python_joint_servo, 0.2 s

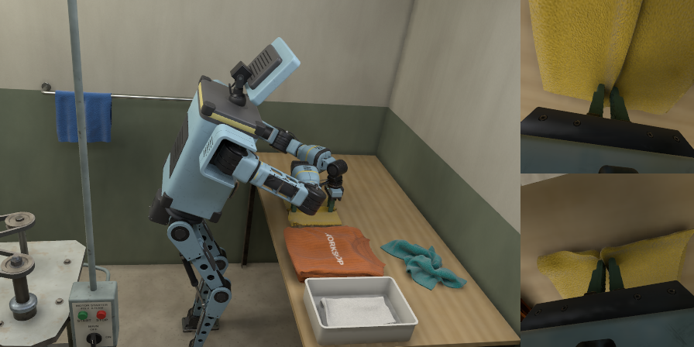R joints 85 13 -93 100 65 -86 86, 380 11 819, 1 1 -100, -5 100 1, 8. L joints 80 3 -69 61 55 -89 53, 553 15 820, 2 -1 -100, -2 100 -1, 12. Torso joints 460. Base. Camera -158 -1782 1981, 18 86 -47, 98 -14 11
right.servo_j([1.492, 0.222, -1.627, 1.746, 1.128, -1.494, 1.501])
right.gripper.move(0.008)
left.servo_j([1.400, 0.058, -1.207, 1.058, 0.962, -1.556, 0.921])
left.gripper.move(0.012)
torso.move(0.460)
base.move(0.000, 0.000, 0.000)

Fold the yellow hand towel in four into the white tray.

right.servo_j([1.499, 0.224, -1.619, 1.756, 1.141, -1.507, 1.504])
right.gripper.move(0.006)
left.servo_j([1.406, 0.062, -1.203, 1.070, 0.963, -1.571, 0.927])
left.gripper.move(0.007)
